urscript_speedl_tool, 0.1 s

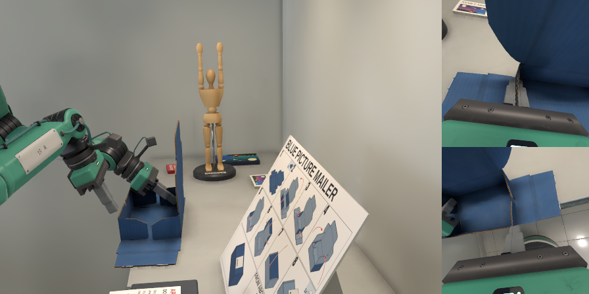R -259 403 1052, 38 91 14, 3 14 -99, 0. L -145 473 1280, 76 64 1, 1 0 -100, 2. Base. Camera 1266, -1 25 97, 100 3 0

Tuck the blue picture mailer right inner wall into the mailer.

speedl(in_tool([-0.090, 0.148, -0.027, -0.01, 0.63, 0.05]), a=5) # right
rq_move(255) # right
speedl(in_tool([0.000, 0.000, 0.000, 0.00, 0.00, 0.00]), a=5) # left
rq_move(255) # left
set_base([0.000, 0.000, 0.00])
